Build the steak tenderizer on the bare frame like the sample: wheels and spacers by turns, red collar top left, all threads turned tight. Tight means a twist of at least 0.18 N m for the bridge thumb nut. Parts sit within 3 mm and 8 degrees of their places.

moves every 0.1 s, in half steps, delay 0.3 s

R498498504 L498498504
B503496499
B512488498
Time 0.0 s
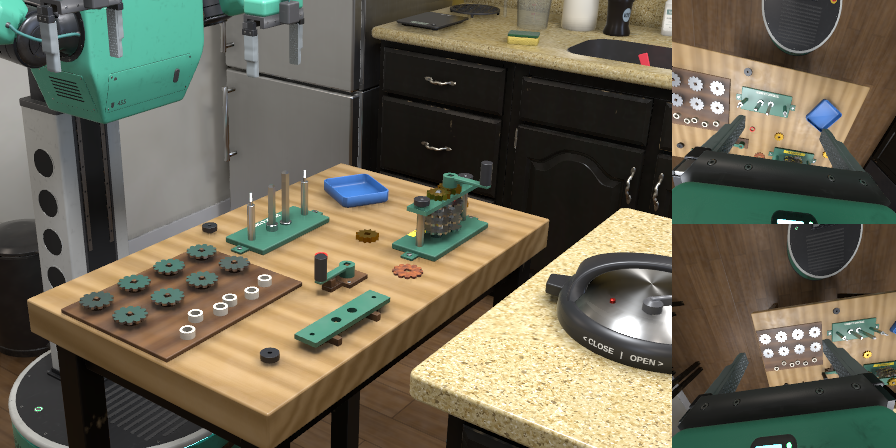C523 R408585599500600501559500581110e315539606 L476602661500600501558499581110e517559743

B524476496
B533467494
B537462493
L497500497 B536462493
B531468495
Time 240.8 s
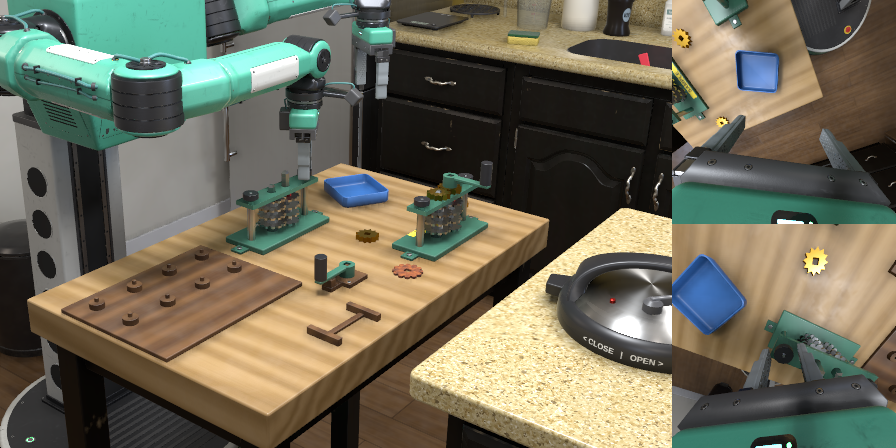C523 R490650655500600500506500400039e433592581 L521625711500600499469501595110e520583803

R497500501500386500500
R498498499500386500500
R496498498500386500500
R496498498500386500500
R497498501500386500500
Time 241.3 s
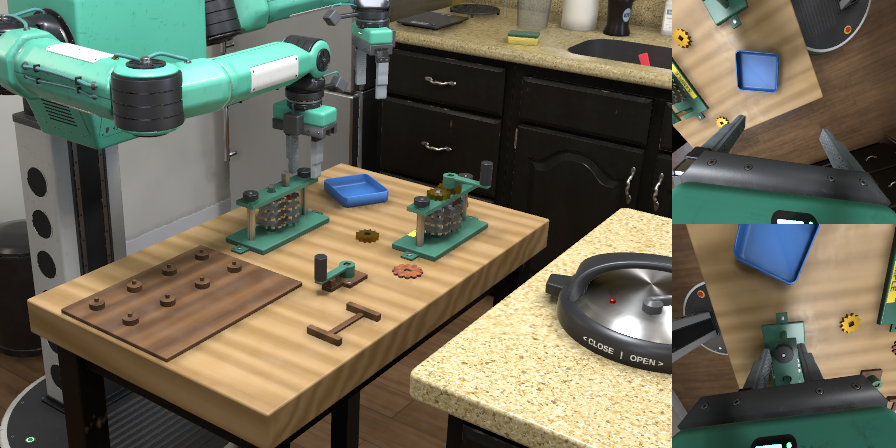C523 R489650655500600500589500454039e433592581 L521625711500600499469500595110e520582803

R497498501499386497500
R497498501499386497500
R496500498500386500500
R496500498499384502500
R498498499498386499500
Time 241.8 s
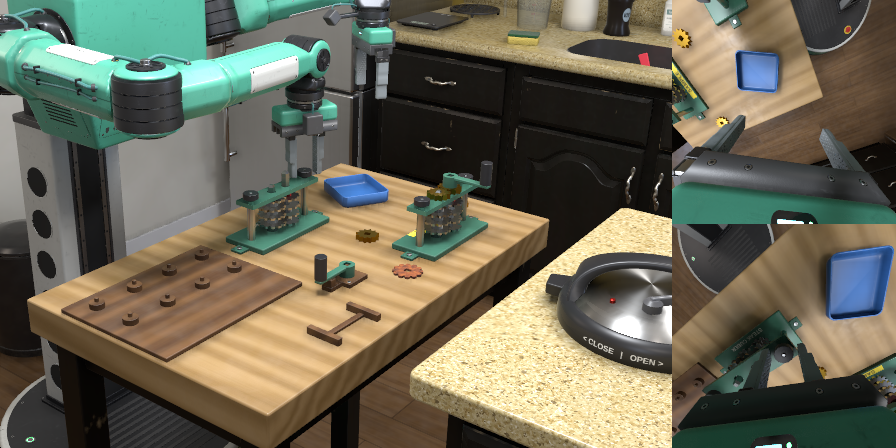C523 R490650655500600500584500554039e433593581 L521625711500600499469501595110e520582803

R497498501498390499500
R496498500500402500500
R496498498500424500500
R498498499500456500500
hold
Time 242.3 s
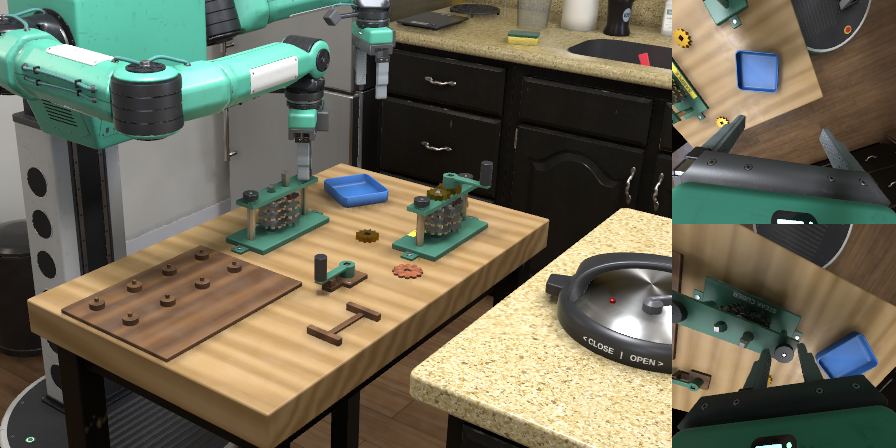C523 R490650655500600500497500600039e433593581 L521625711500600499469501595110e520582803

hold
R496498498500500500481
hold
hold
hold
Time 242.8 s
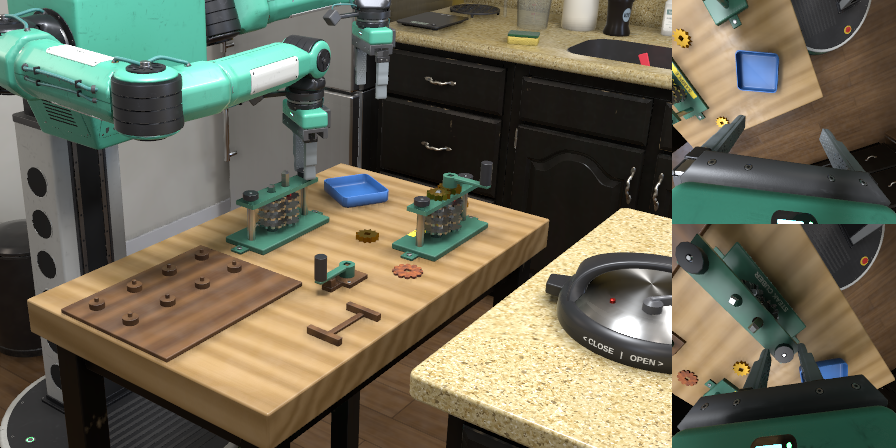C523 R490650655500600500462500593039e433593581 L521625711500600499469501595110e520582803

R498498499499506497500
R498498499498530499493
R498498499500556500504
R498498499500582500500
R498498499500602500500e500494500
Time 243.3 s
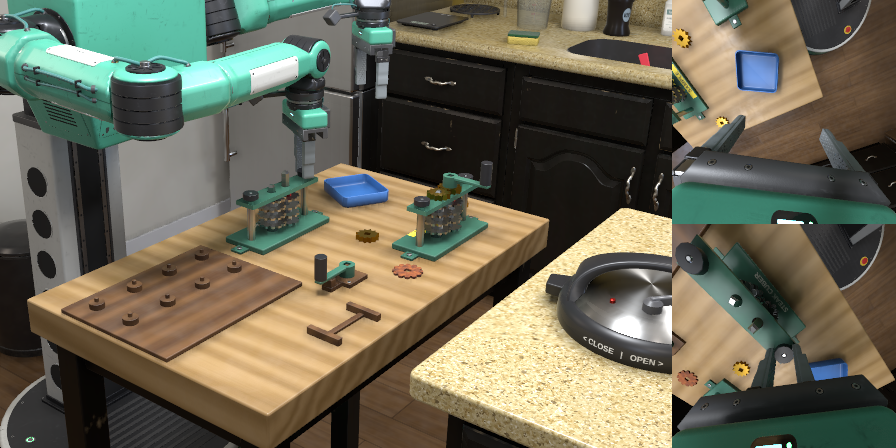C523 R489650655500600500463500593025e433593581 L521625711500600499469501595110e520582803

R498498499500610500500
R498498499502612501500
R498498499502610501500
R498498499503610499500
R498498499501612498500
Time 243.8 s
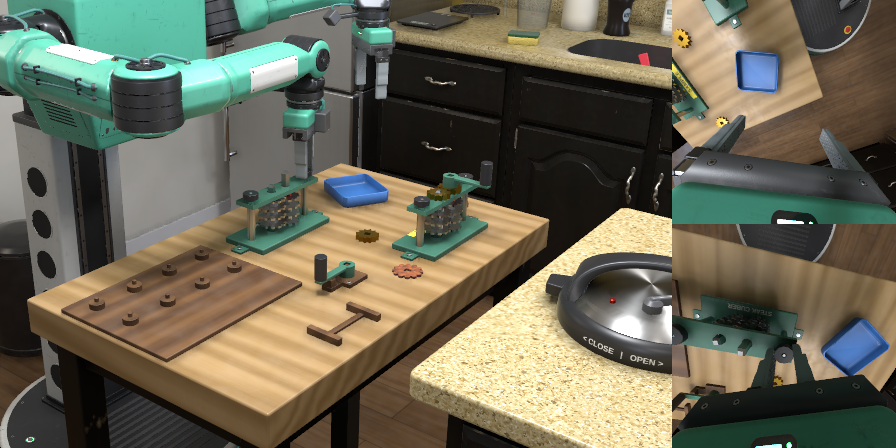C523 R489650655500600500537501593025e433593581 L521625711500600499469501595110e520582803

R498498499501612498500
R498498499501612498500
R498498499503612499500
R498498499503612499500
R498498499500610500500
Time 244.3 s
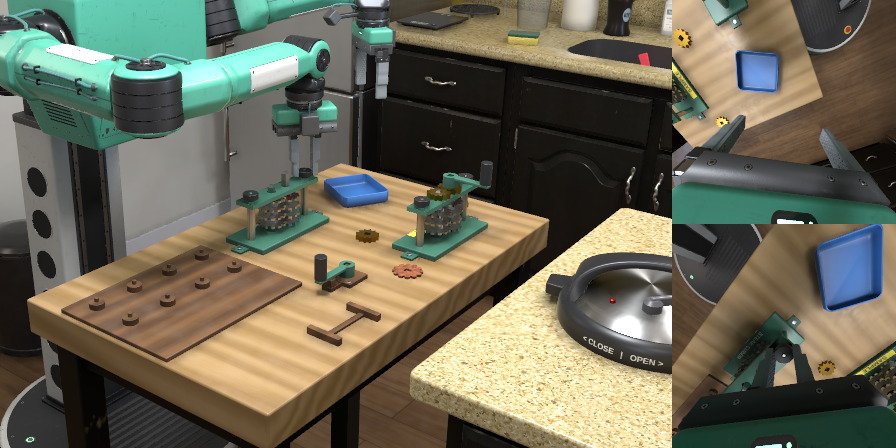C523 R489650655500600500598500518025e433593581 L521625711500600499469501595110e520582803

R496498498500610500500e500492500
R496498498500612500500
R496498498500612500500
R496498498502610501500
R498498499502612501500
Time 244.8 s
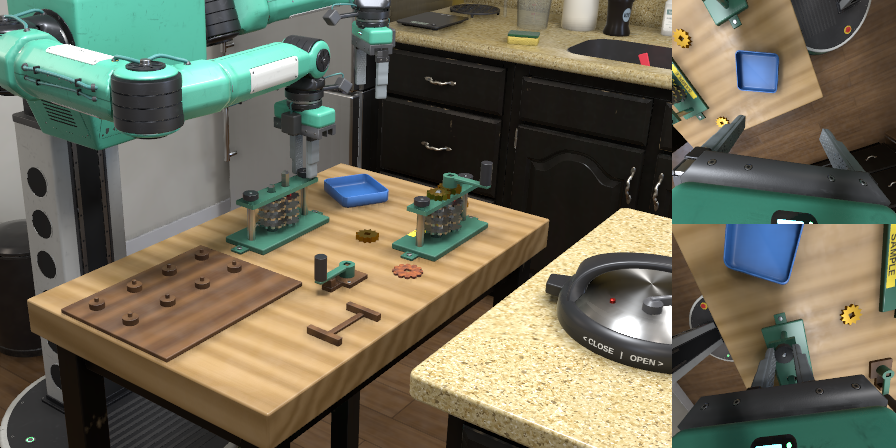C523 R489650655500600500568500427025e433592581 L521625711500600499469501595110e520582803

R498498499502612501500
R498498499503612499500
R498498499501610498500
R496498498500598500500
R496498498500578500500
